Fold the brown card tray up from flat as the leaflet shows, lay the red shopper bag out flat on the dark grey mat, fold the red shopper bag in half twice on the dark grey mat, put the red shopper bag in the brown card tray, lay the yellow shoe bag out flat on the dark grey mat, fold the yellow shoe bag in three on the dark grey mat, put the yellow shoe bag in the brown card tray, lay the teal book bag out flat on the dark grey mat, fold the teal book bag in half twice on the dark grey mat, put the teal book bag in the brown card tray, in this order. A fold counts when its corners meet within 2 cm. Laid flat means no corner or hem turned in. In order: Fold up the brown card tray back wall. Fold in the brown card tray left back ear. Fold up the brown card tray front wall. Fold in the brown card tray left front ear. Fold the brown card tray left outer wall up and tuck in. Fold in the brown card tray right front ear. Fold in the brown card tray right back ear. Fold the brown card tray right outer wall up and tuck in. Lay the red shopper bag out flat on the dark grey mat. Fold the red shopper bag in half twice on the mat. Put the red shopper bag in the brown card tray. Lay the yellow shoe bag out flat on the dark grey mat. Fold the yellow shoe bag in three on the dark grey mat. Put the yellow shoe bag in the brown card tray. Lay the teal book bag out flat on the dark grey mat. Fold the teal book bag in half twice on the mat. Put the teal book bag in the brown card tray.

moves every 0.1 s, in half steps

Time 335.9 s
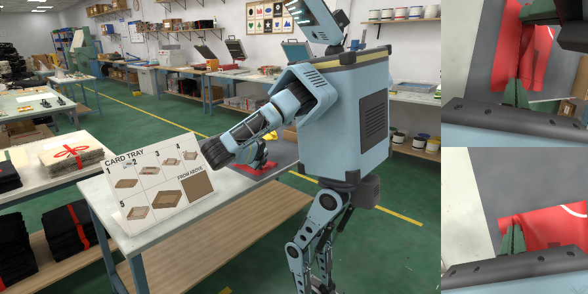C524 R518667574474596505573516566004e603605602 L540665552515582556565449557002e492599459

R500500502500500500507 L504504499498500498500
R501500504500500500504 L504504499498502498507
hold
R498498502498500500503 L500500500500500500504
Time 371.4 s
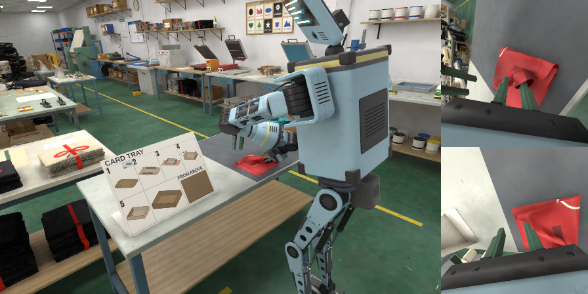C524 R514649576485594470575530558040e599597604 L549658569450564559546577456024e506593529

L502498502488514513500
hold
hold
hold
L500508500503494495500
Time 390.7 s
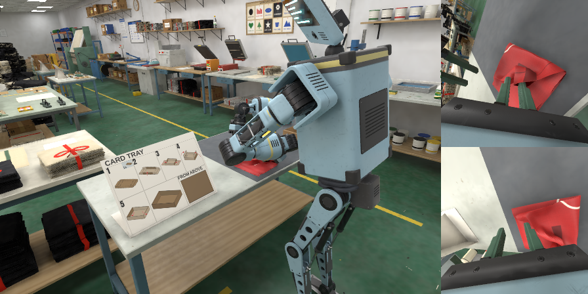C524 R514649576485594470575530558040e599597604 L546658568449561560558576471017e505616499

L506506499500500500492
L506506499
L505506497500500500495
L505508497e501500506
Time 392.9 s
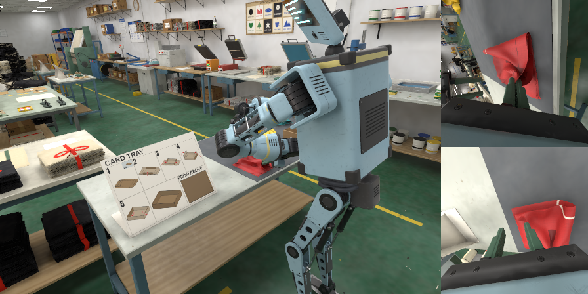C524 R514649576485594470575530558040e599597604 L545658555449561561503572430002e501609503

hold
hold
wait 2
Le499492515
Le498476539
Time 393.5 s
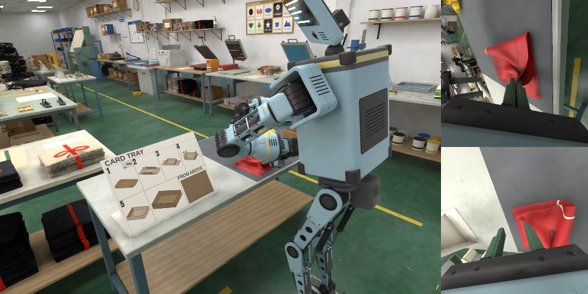C524 R514649576485594470575530558040e599597604 L545658555449561560504572430002e500608504

Le499464555
L500500500e502458561
Le507456562
L500502500e513456561
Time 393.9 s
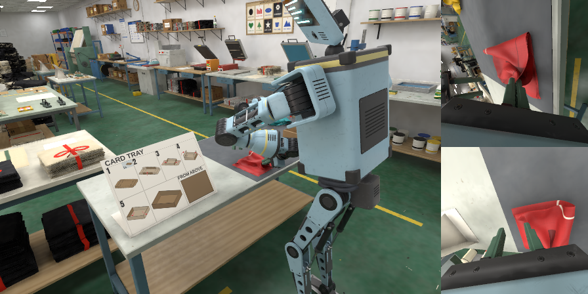C524 R514649576485594470575530558040e599597604 L545658555449561561503572431002e501599517

Le517456562
L500502500498496500500e522466555
L498504500495484505500e523500532
L498506502493472508500e536510533
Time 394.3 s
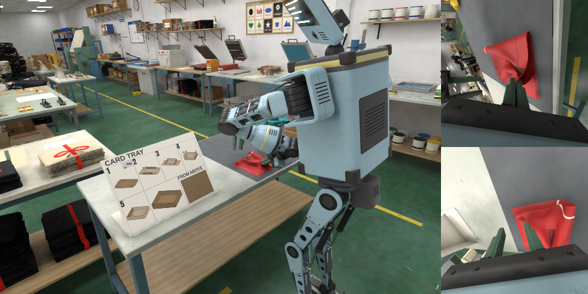C524 R514649576485594470575530558040e599597604 L545659556445561558506571430002e505594528

L498508502492468510500e557480570
L496504503492468510500e566462582
L498504502494468509500e560470563
L498506500494468509500e552484542
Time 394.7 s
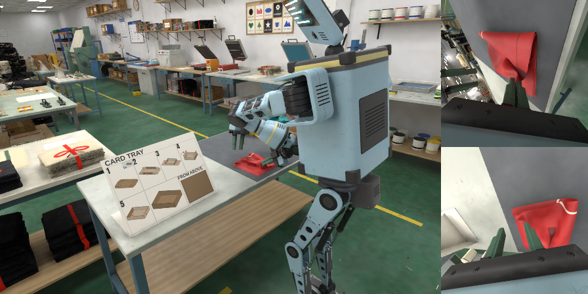C524 R515649576485594470575530558040e599597604 L545660556429559540518569430002e518589542

L498504500494468509500e543490532
L500504500492468510500e538496525
L500504502492468510500e535500519
L500504502496472509500e530498514
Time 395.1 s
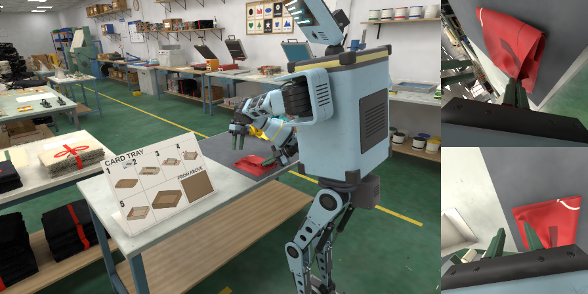C524 R514649576485594470575530558040e599597604 L545661556418554518529567432002e527587548

L502504500497484505500
hold
hold
hold
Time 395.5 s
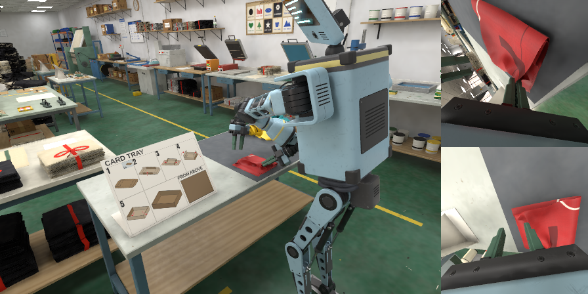C524 R514649576485594470575530558040e599597604 L545661556416553512533567434002e529588548

hold
hold
hold
L502494502509510492500
L505488505515522485500
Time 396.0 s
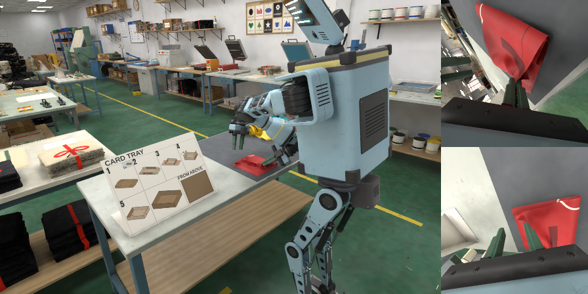C524 R514649576485594470575530558040e599597604 L545660557419555519532569435002e528587548

L508486507517526484500
L509486506517526484500
L511484506517526482500
L509484506515524483500
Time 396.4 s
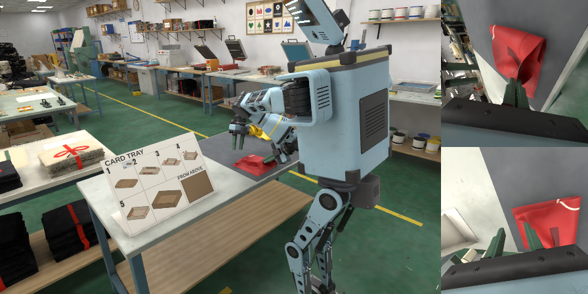C524 R514649576485594470575530558040e599597604 L547658558430560539528573437002e524581548

L511484506512526481500e484462503
L514482507510530481500
L514480509508530482500
L512482508505528483500
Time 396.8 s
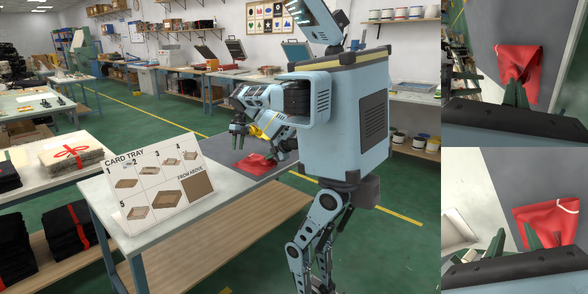C524 R514649576485594470575530558040e599597604 L550653560452565558524574437002e520572548

L509490504502518489500
hold
L500500500
hold
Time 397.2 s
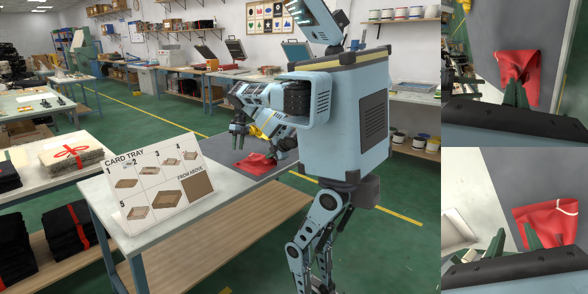C524 R514649576485594470575530558040e599597604 L551652560457567561523573436002e518569548

hold
hold
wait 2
L500502500494510509500
L498502502488520519500e512490508
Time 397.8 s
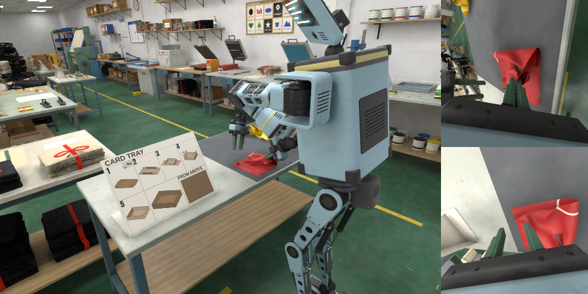C524 R514649576485594470575530558040e599597604 L551653560457566561516572433002e519568548

L496502503484524522500e502494502
L496504501484526522500e495500497
L498506500484526522500e495506497
L498504502484524522500e495504497
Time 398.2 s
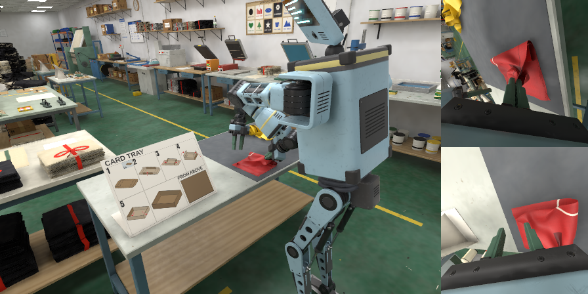C524 R514649576485594470575530558040e599597604 L550653561457567561491564424002e519568548

L498504502484524522500e495504497
L498504502484526522500e495504497
L498504500484526522500e495504497
L498502500484526524500e495504497
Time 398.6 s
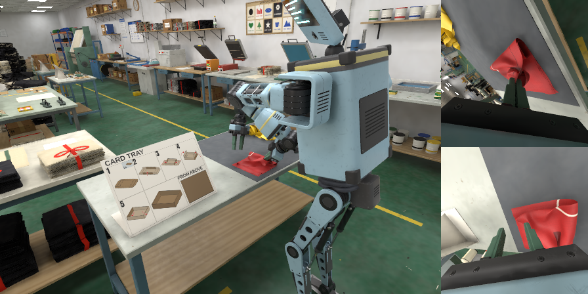C524 R514649576485594470575530558040e599597604 L550654561457567561466551421002e518569548

L498502502485528526500e497506496
L498504502483528526500e497506496
L498504500484526524500e495504497
L498502500486524521500e495504497
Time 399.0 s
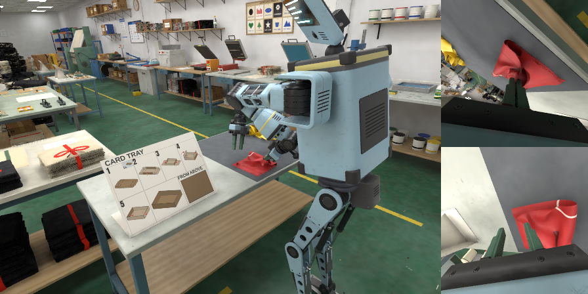C524 R514649576485594470575530558040e599597604 L549655561457566562442532425002e517570547

L498502500486522521500e498504498
L498504502486522521500e498504498
L500502502486522521500e498504498
L500502500486522521500e498506498
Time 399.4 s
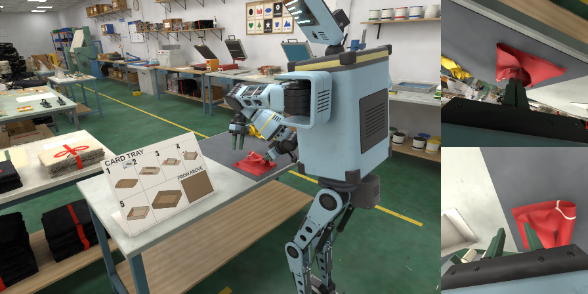C524 R514649576485594470575530558040e599597604 L549655561456566561427513433002e517571546

L500502500486524521500e498506498
L498502502486524521500e497506496
L498502502484524524500e497506496
L498502500484524524500e497506496
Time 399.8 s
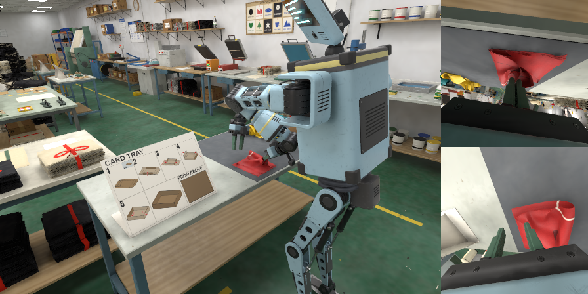C524 R514649576485594470575530558040e599597604 L549656562456565562415492447002e516572546

L500502500486524523500e497506496
L500502500486524523500e497506496
L498504502484526524500e497506496
L498504502486524521500e495506497
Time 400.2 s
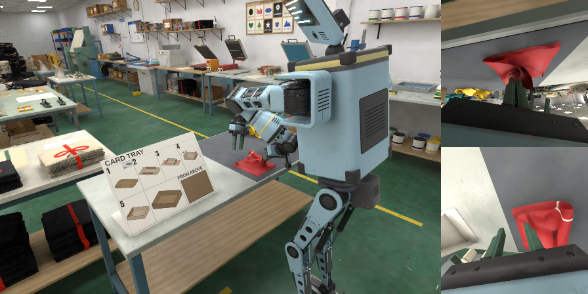C524 R514649576485594470575530558040e599597604 L549657562456564563410472466002e516574545

L500500500492514512500
hold
L500500500
hold
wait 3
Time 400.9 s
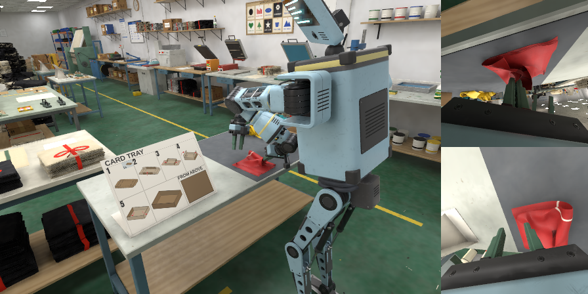C524 R514649576485594470575530558040e599597604 L549656562456564563410468470002e515574545

L498500500502484500500
L498500502504468497500
L498500502504462497500
L498500500505462497500
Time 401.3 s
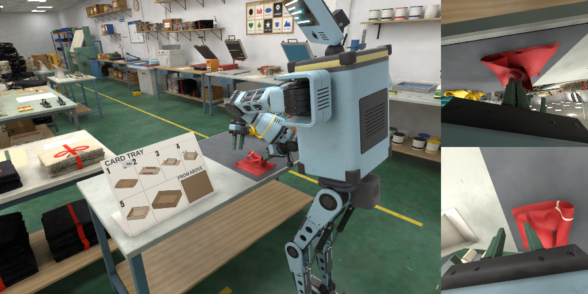C524 R514649576485594470575530558040e599597604 L548656562446564555417470453002e516579544

L500500498505462497500
L500500500505462497500
L498500500505462497500
L498500500505462497500
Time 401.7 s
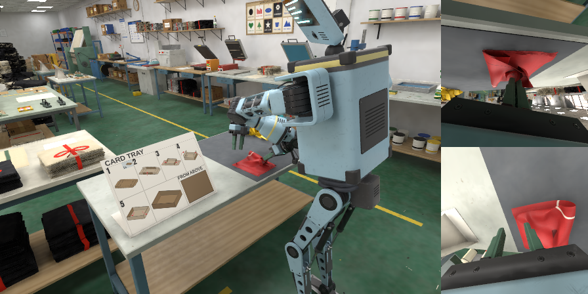C524 R514649576485594470575530558040e599597604 L548656562434563540434475429002e517586542

L500500498506462499500e513518501
L502500498508462498500e521502514
L502500498512458498500e525490521
L500500498516456497500e523488520
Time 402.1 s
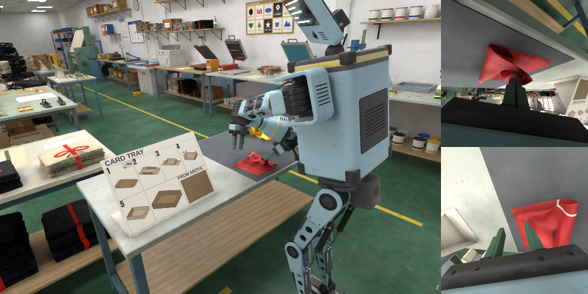C524 R514649576485594470575530558040e599597604 L548657562425563523457481412002e521588544

L500500498518462498500e517490515
L498500498516470499500e512494510
L497502496514472499500e510496508
L499502496516474499500e509498506
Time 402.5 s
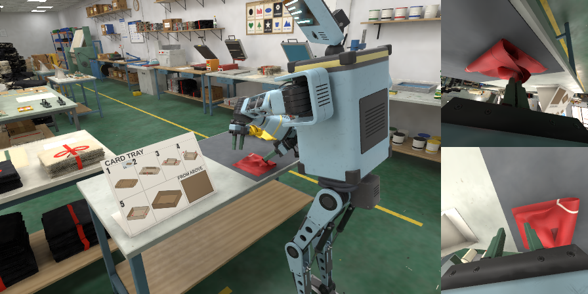C524 R514649576485594470575530558040e599597604 L548657561422562511481494402002e524586547

L500500498518472500500e509498506
L500500498518470500500e509498504
L499502496520470500500e507500505
L499502496521468502500e505500503
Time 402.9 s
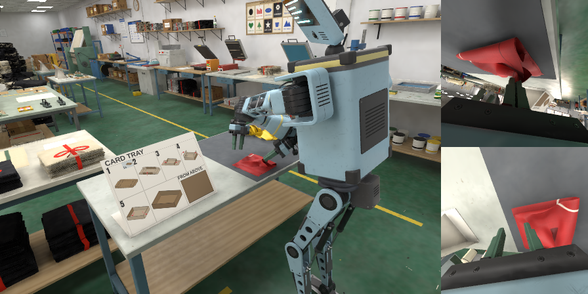C524 R514649576485594470575530558040e599597604 L548657560421561503503509400002e526586548

L497502496521468502500e504502501
L499502496521468502500e502502500
L499504496520468500500e500502500
L499502496522468499500e503494504
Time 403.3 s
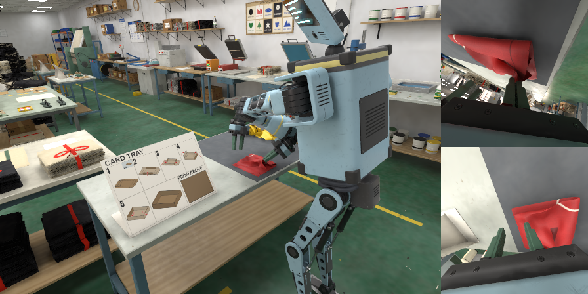C524 R514649576485594470575530558040e599597604 L548658560421560493527525407002e526586548

L499500496523468501500e506480511
L502502498518472500500e511474514
L500502500512482500500
hold
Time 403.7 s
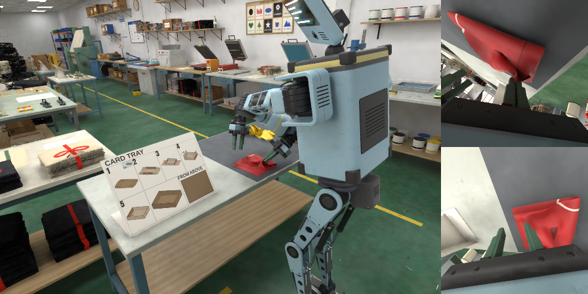C524 R514649576485594470575530558040e599597604 L548658559422561487543537418002e528582550

hold
hold
hold
hold
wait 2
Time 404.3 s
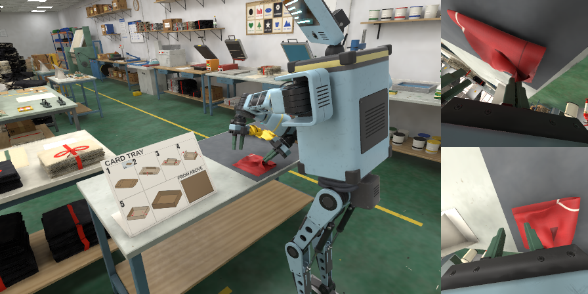C524 R514649576485594470575530558040e599597604 L547658559422562487544537418002e528582550

L502508500492506500500
L504516499485510499500
L507518503487510497500
L509514506489510496500
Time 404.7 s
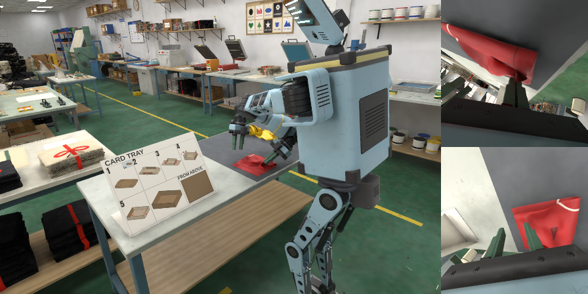C524 R514649576485594470575530558040e599597604 L548661560423562486539529413002e529584550

L510510508
L509508512498502500500
L509508514
L511508514
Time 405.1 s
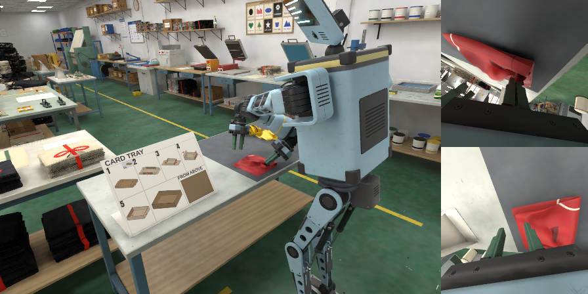C524 R514649576485594470575530558040e599597604 L551663562422561486537527411002e532585551

L511506514
L511506514
L508504509
L503502504
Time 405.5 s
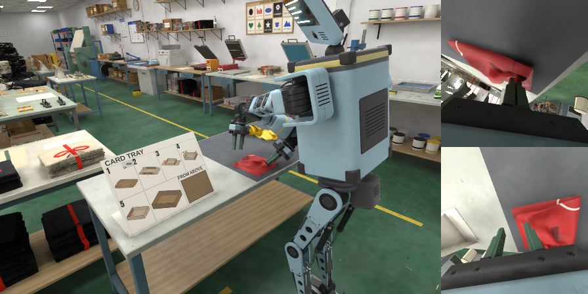C524 R514649576485594470575530558040e599597604 L552664564422561486537528411002e535586552

hold
hold
L502500510511496502500e505494505
L506500517523492503500
L508500521527490503500
